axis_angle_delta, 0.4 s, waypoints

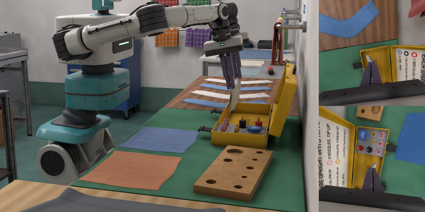R 549 0 971, 20 7 -98, -98 0 -20, 3. L 549 217 969, 19 -7 -98, 98 0 19, 3. Base. Camera 740 -1544 1265, -28 93 -23, 96 28 -1

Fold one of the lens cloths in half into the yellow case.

right position: 5.1 -0.1 -2.3; rotation: -0.02 -1.00 0.03 2.2; gripper: 0.0
left position: 5.0 -0.2 -2.3; rotation: -0.05 -1.00 -0.07 2.4; gripper: 0.0
base: 0.0 0.0 0.0
